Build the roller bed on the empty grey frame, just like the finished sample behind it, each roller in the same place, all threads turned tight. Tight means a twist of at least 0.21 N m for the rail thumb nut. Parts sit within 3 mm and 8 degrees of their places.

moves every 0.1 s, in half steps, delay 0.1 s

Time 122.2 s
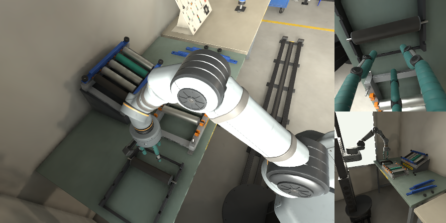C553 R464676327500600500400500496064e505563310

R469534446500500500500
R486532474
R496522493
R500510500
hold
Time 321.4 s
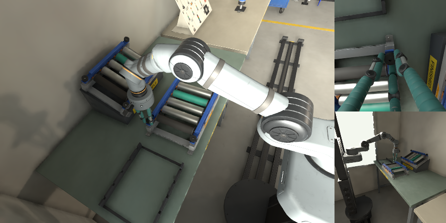C553 R456680372500600500400500497027e503580349

R499502499501608501500
R500502500501610501500
R500502500501610501500
R500502500500610500500
R500502500500608500500
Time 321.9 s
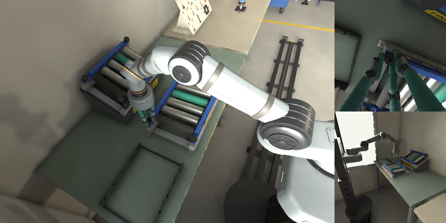C553 R456680372499600500447500585027e503580347

R500502500501610499500
R500502500500612500500
R500502500500602500500
R500502500500562500500
R500502500500522500500
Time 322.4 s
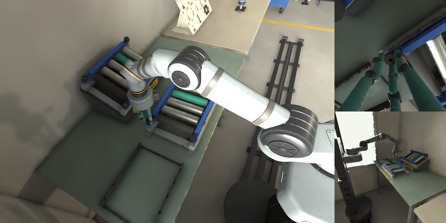C553 R456680372499600500540500592027e503582345

hold
hold
R500502500500498500510
R500502500501488499507
R500500500501450499500
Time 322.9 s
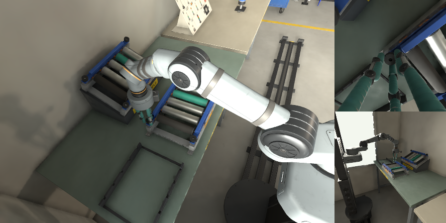C553 R456680372500600500543500590031e503583344

R500498500500412500500
R501500501499394501500
R500500503500392500500
R499500501500390500500
R499500499500390500500
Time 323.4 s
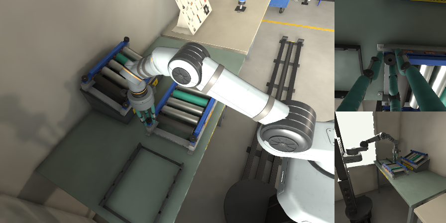C553 R456680372500600501459499591034e503581346

R500500500500390500500
R500500500499390499500
R500498500499392499500
R500500500500390500500
R500500500500390500500
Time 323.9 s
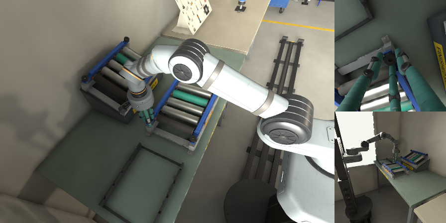C553 R456680372500600501400500510034e503580348

R500500500499392499500
R500500500499390499500
R500500500499390499500
R500500500500390500500
R500500500500390500500
